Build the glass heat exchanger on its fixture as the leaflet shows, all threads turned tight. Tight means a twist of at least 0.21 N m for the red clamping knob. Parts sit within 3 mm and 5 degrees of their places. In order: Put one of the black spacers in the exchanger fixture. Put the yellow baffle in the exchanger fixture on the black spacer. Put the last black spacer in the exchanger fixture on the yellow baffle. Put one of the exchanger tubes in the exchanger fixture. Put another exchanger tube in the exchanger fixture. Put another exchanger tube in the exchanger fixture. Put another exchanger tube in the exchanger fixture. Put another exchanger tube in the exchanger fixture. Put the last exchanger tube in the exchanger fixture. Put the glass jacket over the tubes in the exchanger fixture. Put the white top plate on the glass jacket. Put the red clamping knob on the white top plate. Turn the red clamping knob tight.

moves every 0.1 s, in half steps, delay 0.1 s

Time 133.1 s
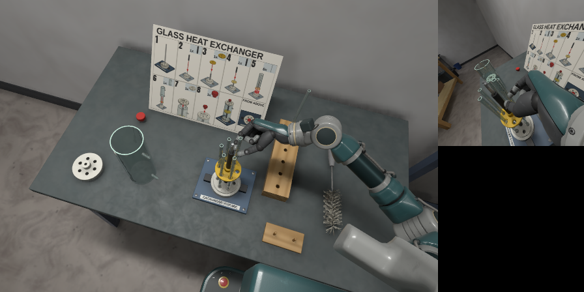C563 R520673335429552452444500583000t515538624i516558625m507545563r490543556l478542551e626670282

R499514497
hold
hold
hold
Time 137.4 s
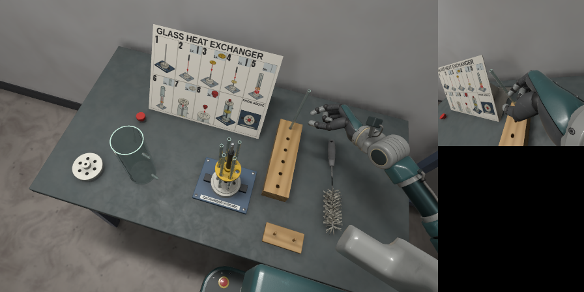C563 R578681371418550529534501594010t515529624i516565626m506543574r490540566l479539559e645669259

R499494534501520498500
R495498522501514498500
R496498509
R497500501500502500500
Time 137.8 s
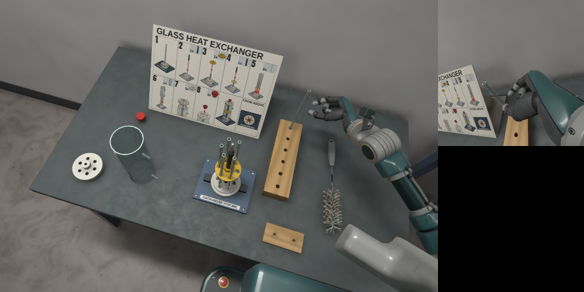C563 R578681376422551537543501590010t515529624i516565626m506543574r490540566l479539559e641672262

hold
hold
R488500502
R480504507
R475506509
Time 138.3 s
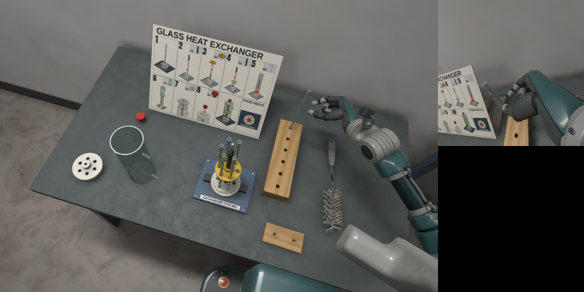C563 R577681377422550537544501590010t515529624i516565626m506543574r490540566l479539559e640673264

R474508511
R475506509
R478504506
R486502503
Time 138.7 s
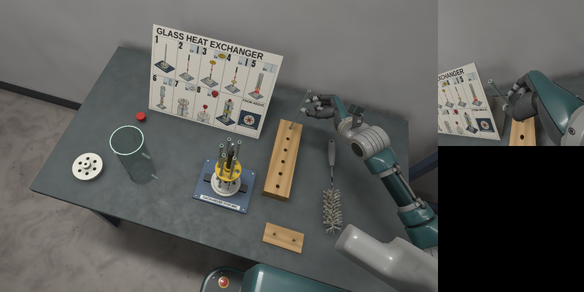C563 R572683379422550537543501590010t515529624i516565626m506543574r490540566l479539559e636675266

hold
hold
Rt500503500i500497500
Rt500505500i500495500
Ri500495500
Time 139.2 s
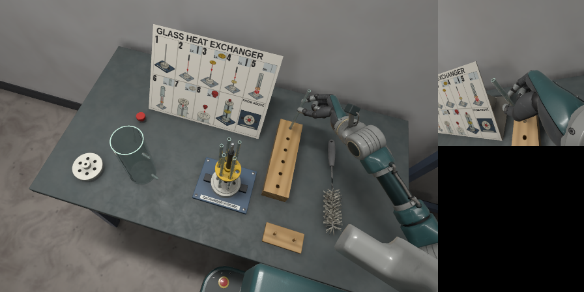C563 R571683380422550537544501590008t515530624i516563626m506543574r490540566l479539559e635676267

Rt500504500i501494500
Rt500504500i501494500
Rt500504500i501494500
Rt500501499i500498499
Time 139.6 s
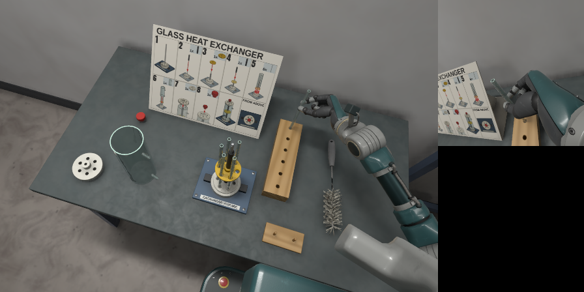C563 R571683380422550537544501590001t515535625i516557626m506543574r490540566l479539559e635676267

Rt500505498i500494497m500500499r500500499l500500499
Rt500510497i501490496m500500497r500500497l500500497
Rt501512496i502489496
Rm500500497r500500497l501500497
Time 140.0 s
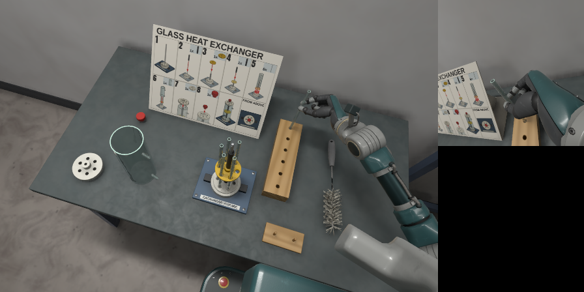C563 R571683380422550537544501590000t515535624i516556625m506544572r490540564l479539558e635676267

Rm500500497r500500497l501501498
Rm500500497l501501498
Rt501510497m500500497r500500497l500500498
hold
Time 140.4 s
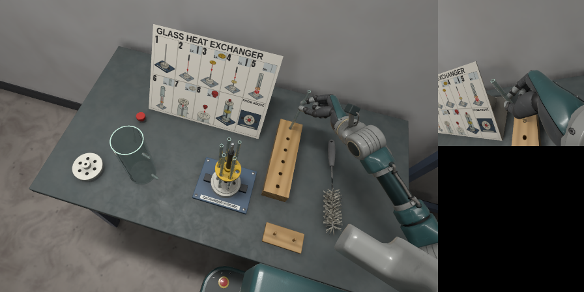C563 R571683380422550537544501590000t515536624i516556625m506544568r491540560l479540554e635676267

R498496499m500500497r499500497l500500498
R498486499
R498470499
R496448498m500501497r500501498l500501499
R496432498
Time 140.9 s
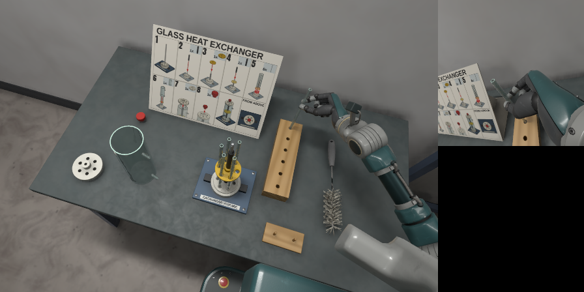C563 R571679380422550537544501590000t515536624i516556625m506544565r490540558l479540553e636674268

R498424499e513466521
R501426498r500501499l500501499e514464519
R509440493e516470509
R522456489e521476496
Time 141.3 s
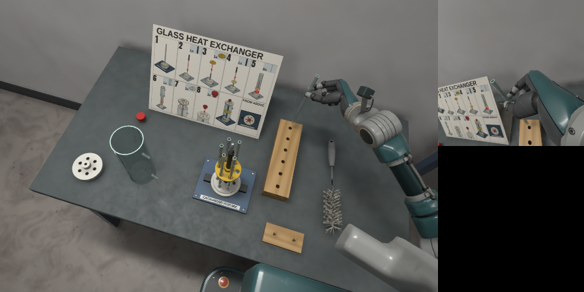C563 R572663380422550537544501590000t515536624i516556625m506545563r490541556l478541551e639667271

R542464482t502511497r500502499
R562466475500498500500
R576466468500496500500
R583462465
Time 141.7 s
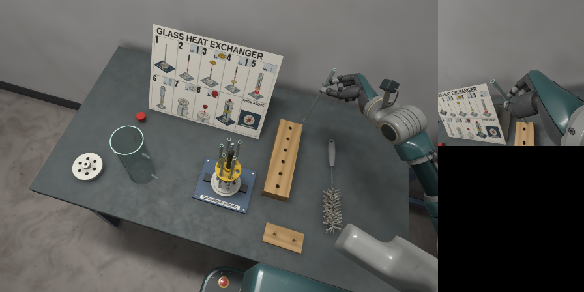C563 R586654375422550537543501590000t515536624i516556625m506545563r490543556l478542551e647661265

R585460466500496500500
R584460467
R577464469
R565470473500498500500
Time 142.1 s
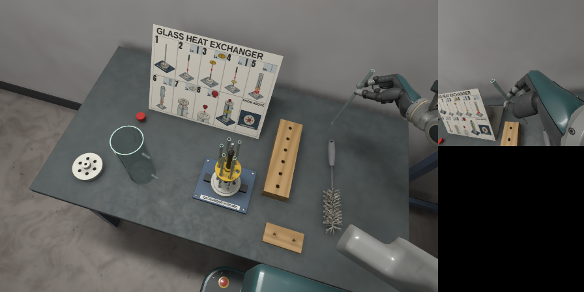C563 R603647369421550535541501591000t515536624i516556625m506545563r490543556l478542551e656654254

R547478480
R529486488
R511494494
hold
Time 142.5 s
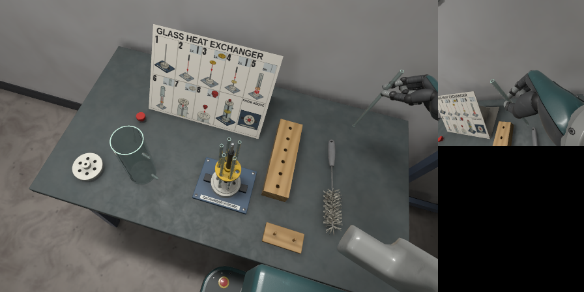C563 R612643365421550535541501591000t515536624i516556625m506545563r490543556l478542551e658652251

R496498498
hold
B500501500
B498505500
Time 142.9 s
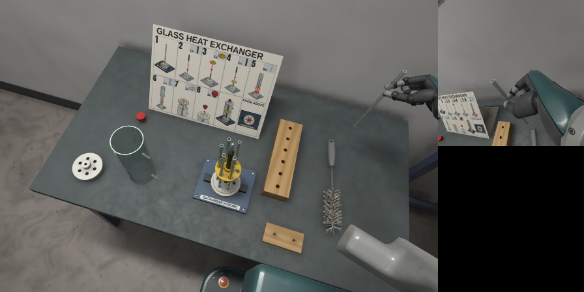C563 R612643365421550535541501591000t515536624i516556625m506545563r490543556l478542551e658652251

B495512500
B492521500
B489530501
B486538501
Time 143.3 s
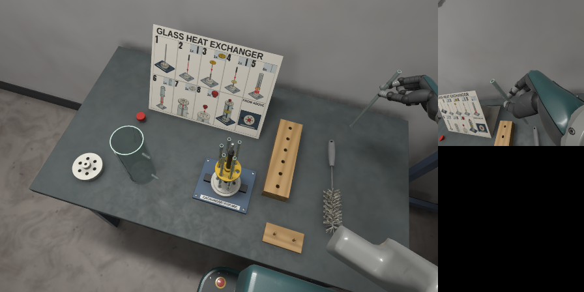C563 R606643365421550535541501591000t515536624i516556625m506545563r490543556l478542551e649652250

B483545501
B480551500
B478556501
B477560501
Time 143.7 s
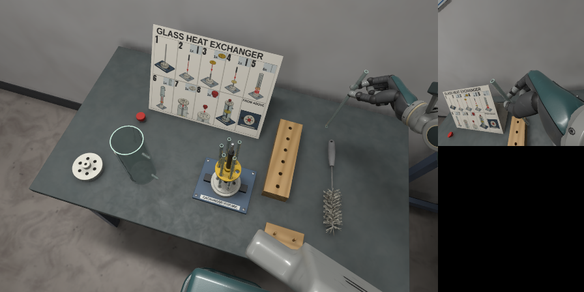C563 R583643363421550534540501592000t515536624i516556625m506545563r490543556l478542551e626652249

B477562501
B476564501
B476564501
B476563501
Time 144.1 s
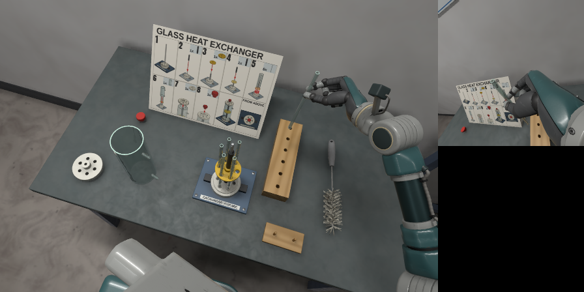C563 R553643361420550534540501592000t515536624i516556625m506545563r490543556l478542551e596652247

R499498497 B477561501
B478558501
B480553501
B482547501
